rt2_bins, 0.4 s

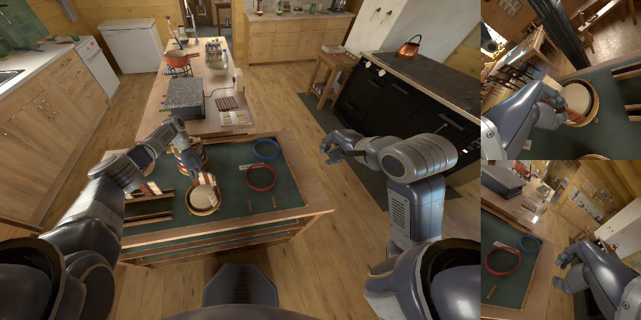R 431 -269 388, 21 0 -98, 98 -1 21, 23, tips 15 28 124, 24 66 125, 7 66 125, -10 40 66, -22 39 59. L 520 221 141, -1 0 -100, 83 56 -1, 5, tips 15 -37 124, 24 -56 126, 6 -57 125, -10 -43 56, -22 -42 51. Base. Head 0 52. Camera 109 0 771, 62 0 -78, 0 -100 0

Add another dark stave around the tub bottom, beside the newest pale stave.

0 128 128 128 128 128 128 195 128 128 128 128 128 128 128 128 128 128 128 128 128 128 128 128 128 138 128 128 130 221 127 137 129 129 121 129 128 121 129 128 128 128 128 128 128 128 128 128 128 128
